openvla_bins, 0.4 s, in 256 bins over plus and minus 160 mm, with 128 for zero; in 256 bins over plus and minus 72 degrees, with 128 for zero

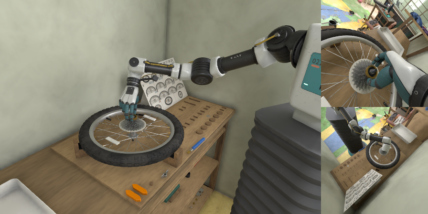R -135 40 1082, -5 90 44, -22 42 -88, 49, tips 15 15 124, 23 79 125, 7 78 125, -10 40 66, -21 39 60. Base. Camera 1477, 4 -89 -45

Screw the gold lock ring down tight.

128 128 128 128 126 127 123 128 128 128 128 125 128 128 125 128 128 128 128 128 128 128 128 128 128
